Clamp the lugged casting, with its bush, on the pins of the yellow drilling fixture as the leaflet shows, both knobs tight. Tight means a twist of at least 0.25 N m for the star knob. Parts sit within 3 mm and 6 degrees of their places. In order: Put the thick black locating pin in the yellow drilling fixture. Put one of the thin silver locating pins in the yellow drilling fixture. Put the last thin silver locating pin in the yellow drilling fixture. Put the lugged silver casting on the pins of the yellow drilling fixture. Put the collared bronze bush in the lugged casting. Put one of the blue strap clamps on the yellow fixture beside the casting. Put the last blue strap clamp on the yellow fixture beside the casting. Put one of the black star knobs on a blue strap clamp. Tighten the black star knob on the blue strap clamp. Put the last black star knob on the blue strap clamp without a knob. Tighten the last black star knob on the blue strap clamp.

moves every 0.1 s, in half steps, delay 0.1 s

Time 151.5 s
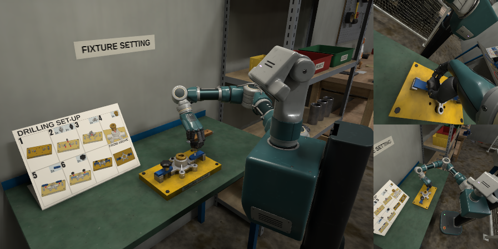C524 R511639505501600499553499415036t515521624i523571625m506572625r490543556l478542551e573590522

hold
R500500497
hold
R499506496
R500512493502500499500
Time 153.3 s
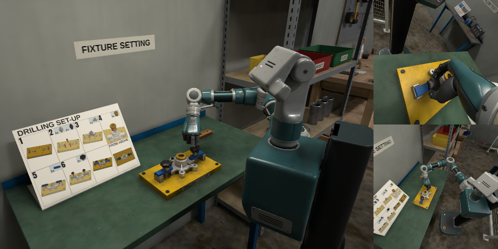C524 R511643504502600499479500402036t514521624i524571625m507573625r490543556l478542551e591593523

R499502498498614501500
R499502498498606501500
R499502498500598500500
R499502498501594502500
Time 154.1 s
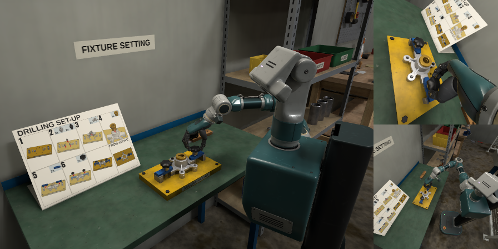C524 R511643503500600498401500511036t515521624i524571625m506573625r490543556l478542551e615597517

R499504498500596500500
R499504498502604499500
R499504498500612497500t503516497m500492498
R497504500500618497500
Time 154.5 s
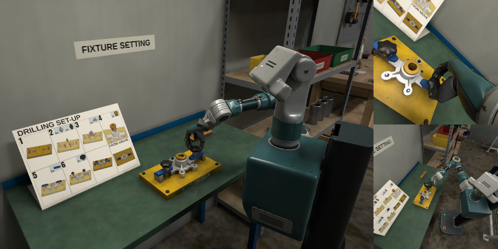C524 R510643504498600499430500571036t514521624i524571625m506572625r490543556l478542551e604592521

R499504498502622499500
R499504498502624499500e372458492
R499502498502594499500e408446483
R500500497502546499500
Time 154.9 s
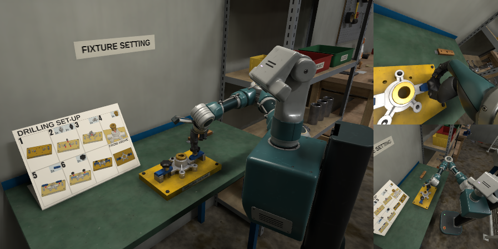C524 R510643504498600500508500600036t514520624i523570625m506572625r490543556l478542551e578585522

hold
hold
Rt504516497i499494499
Rt502507499i500497500m500496499
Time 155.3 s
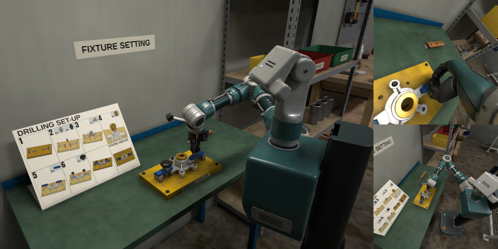C524 R510643504498600501528500596036t514520624i523570625m506572625r490543556l478542551e572581521

Rt499500500i500499500m500500501e500490497
R498502497499498498500t500499500i500501500m500501500
R498500494498490497500t500498500i500502500m500502500e505484496
R501500494498452497500t500498500i500502500m500502500
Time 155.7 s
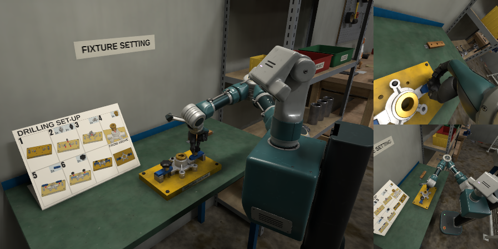C524 R510644504499600500527500596039t514519624i524572625m506574626r490543556l478542551e572580520

R501498494499412498500t500497500i500503500m500503500
R505498496500388500500t500493500i500508500m500507499r500500503l500499501
R505498496501382502500t501494500i500508500m500508499r500499504l501498505
R505498496501386502500t501496500m500504499r500496505l500498504
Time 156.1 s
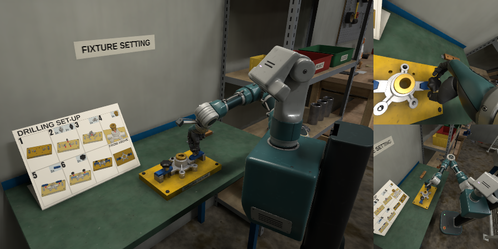C524 R510644504501600499464501593050t514514624i524578625m506580625r490543557l478541551e586582522

R503498498501392502500i500502500r500498505l501498506
R502498499500400503500m500499500r500500504
R502496499500408503500r500501503l501499504
R502496499500412503500r500500502
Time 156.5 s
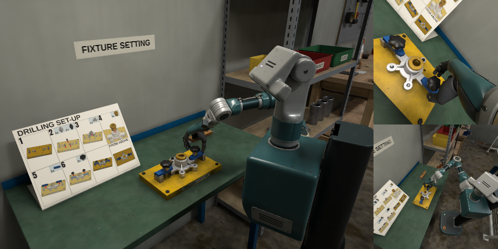C524 R511644503502600500410501543055t515512624i524582625m506582625r490541563l479539558e609592519

R502498499500412503500r500500502e531510487
R501498502498414501500r500499501
R500496500498414501500
R502500499498412501500r500500501
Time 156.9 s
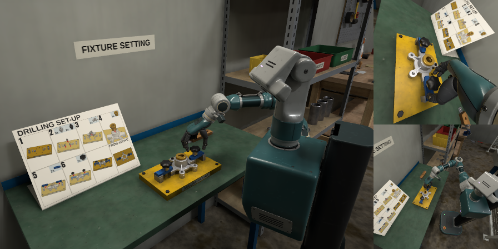C524 R511643504501600501402501482055t515512624i524582625m506582625r490540566l479539559e615594517

R502498499500410503500
R502498499500402500500
R499498498500390500500t500501500i500499500
R499500498500382500500t500505500i500495500m500495500e401480518
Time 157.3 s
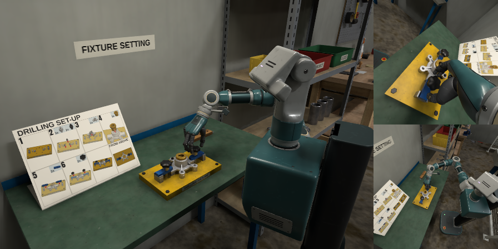C524 R512643504501600501435501424055t515512624i524582625m506582625r490541566l479539559e607592520

R499500498501380502500
R499498498501380502500t500505500i500495500m500495500
R499500498502380499500t500504500i500495500m500495500e393490500
R500500497502410499500t500504500i500495500m500496500
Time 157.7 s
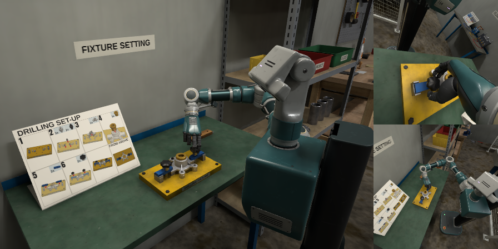C524 R511643505498600500516500401045t515517624i524576625m506577625r490541566l479539559e586589523

R500500497502456499500t500504500i500495500m500495500
Rt500504500i500501500m500501500
Rt499500500i500499500m501500500
Rt501506499i499496499m500497499r500500499
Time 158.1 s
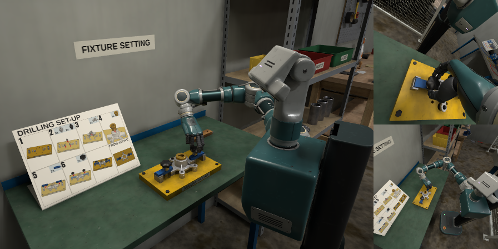C524 R511643504499600500545500410040t515520624i524575626m506575625r490541566l479539559e576588523

R502498499502530499500t502510498i499492499m500493498r500500497l500500498
R503498498502578499500t501511498l501500497e562504504
R503498498500612500500t501512498r500500497
R503498498500622500500t502513497i499492498m500493498r500500497l501501497
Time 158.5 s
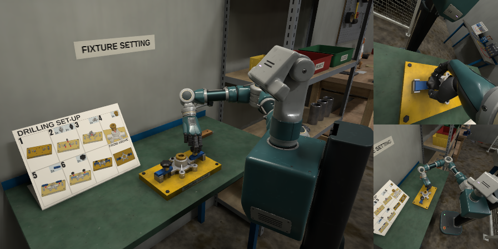C524 R511644504500600501511501401037t514521624i524574626m506574625r490540564l479539557e582589523

R502498496500622500500t503514497m500492498r500500497e611512488
R502498496500620500500r500500497l500500498
R502498496498614501500r500500497l500500498
R502498496500602503500
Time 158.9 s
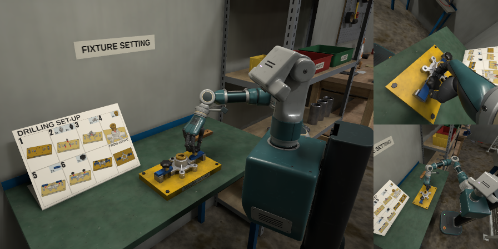C524 R511644504501600501431501427037t514522624i524574625m507574625r490540560l479539554e603591521

R499498496501594502500r500501497l500501498
R499498496500592500500
R499498496500590500500
R499498496501588502500i499491499r499501499l500501499
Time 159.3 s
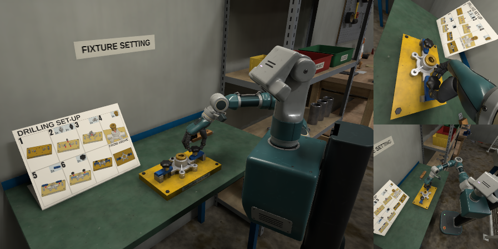C524 R511644504501600500401501487037t514522624i524574625m507574625r491541557l479540552e615595518

R499500496501590502500e488490504
R496500495500590500500
R496500495500594500500r500501499l500501499
R496500495500602500500
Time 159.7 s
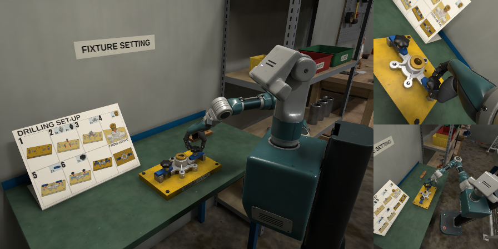C524 R511644504501600499413501549037t514521624i524573625m507573625r490542557l478541551e612593519

R496500495502610499500e387456519
R496500498500616497500
R496500498500620497500e367462501
R496500498499622498500e373456487
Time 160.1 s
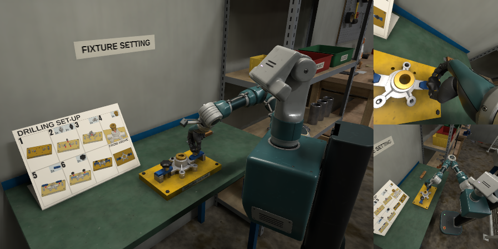C524 R510644504500600499475501597037t513520624i524572625m507573625r490543556l478542551e590585522

R498500497502612499500t503510498i499496499m500496499e396444477
R498498497502568499500t502503500i500499500m500499500
R498498497500512497500t501499500i500501500m500501500e488484494
R500500497499450498500t501498500i500501500
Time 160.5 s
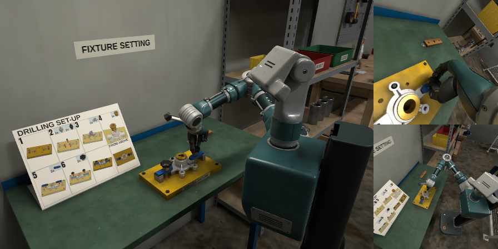C524 R510644504500600500536500593038t513520624i524573625m506574625r490543556l478542551e570576519

R502500496499406498500t500498500i500502500m500501500e584510513
R505500494500384500500t500498500i500503500m500501500
R505498494500380500500t500494500i500507500m500506500r500499502l500499501e635540508
R505498496500384500500t501494500i500507500r500499504l500498504e635554498
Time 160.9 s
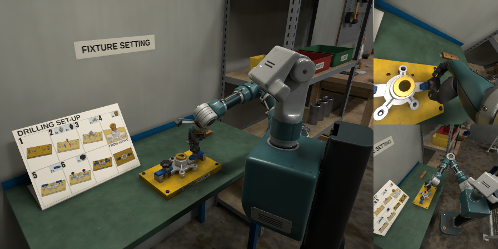C524 R510644504501600500470501595043t513517624i524575625m506576625r490543556l478542551e584578521

R503498498500390500500m500505500l501498506
R502500496498396501500r500499506l500500504
R500498497500404503500l500500502
R502498499500408503500r500499505l500500502
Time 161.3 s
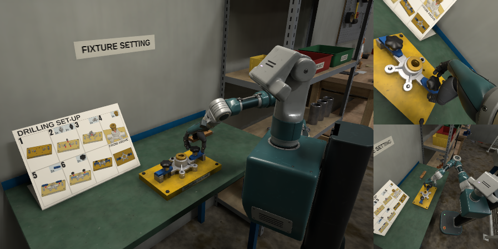C524 R511644503502600500412501547054t514512624i524581625m506582625r490541562l478540556e608589519

R502498499498412501500r500500502
R502498499498414501500r500500502e518506494
R502498499498414501500l500500502
R500496500498414501500
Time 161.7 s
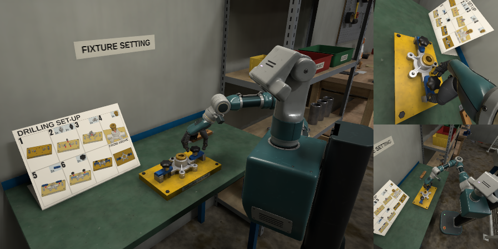C524 R511644504501600501401501485055t514512624i524582625m506582625r490540565l478540558e615593517

R499498498498412501500l501500501e465500513
R499500498498402501500l501499501e447512519
R502500499500388500500
R502500499500380500500t501506500i500495500m500495500
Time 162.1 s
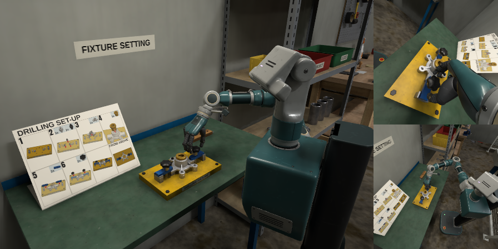C524 R511644504501600501432501427055t514512624i524582625m506582625r490540566l479539559e607593520

R499498498501378502500e393482514
R498498497500378500500i500495500m500495500
R499498498502376499500t500504500i500495500m500495500
R499500498502402499500t500503500i500495500m500495500
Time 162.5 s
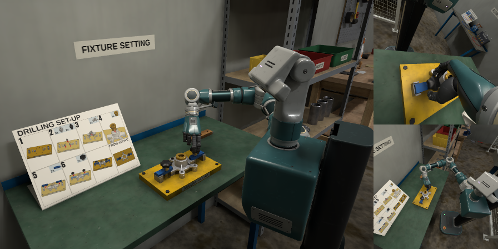C524 R511644504499600500513500401044t515517624i524576625m506576625r490540566l479539560e587591523

R500500500502450499500t500503500i500495500m500496500e458492496
R503498500t500503500i500499500m500501500
Rt500503500m500501500
Rt500502500i500497499m500498499
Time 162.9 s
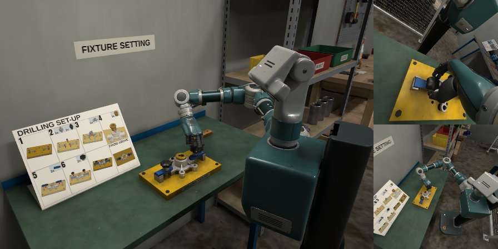C524 R511644504499600499545500411040t515520624i524575626m506575625r490540566l479539560e576590523

R502500499502528499500t501507499i499494499m500493499r500500498l500501498
R503500498502574499500t501513498i499491499m500490498r500500497l501500497
R503498498500610500500t502514497i499491498l501500497e591510502
R503498498500622500500t502515497i499491498m500490497r500500497l501500497
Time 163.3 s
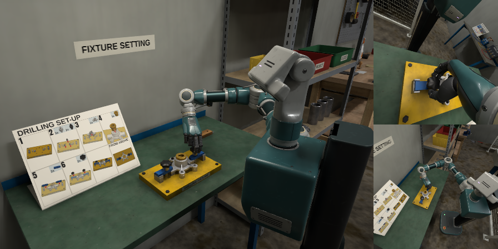C524 R511644504500600500513500401037t514521624i524573626m506574625r490540564l479539558e581591523

R503500498500624500500t503514497r500500497
R503500498500624500500l500500498
R502498496500618500500r500500497l500500498
R502498496498606501500
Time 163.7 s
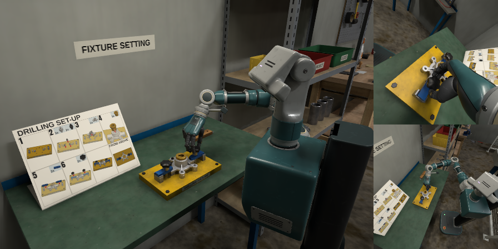C524 R511644504501600501432501426036t514522624i524573625m506574625r490540561l479539555e603594521

R500500497500596503500r500501497l500501498
R500500497501592502500
R501500494500590500500
R499500496500590500500r499501498l500501499e505494496
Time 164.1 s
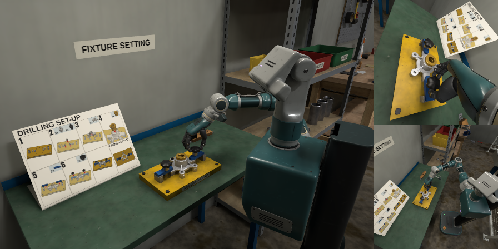C524 R511644504501600500401501486036t515522624i524573625m506573625r490541558l479540553e615596518

R499500496500590500500
R499500496500590500500
R499500496502596499500r500502499l500501499
R496500495502606499500
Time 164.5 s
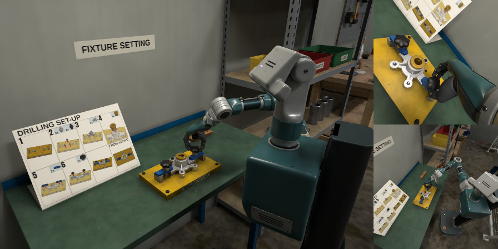C524 R511644504501600499413501549036t515521624i524573625m506573625r490542556l478541552e612594519

R496502495502614499500
R496502495500620500500e371466513
R498500497500622500500e368462500
R496500495502622499500t504515497m500492498e376442487
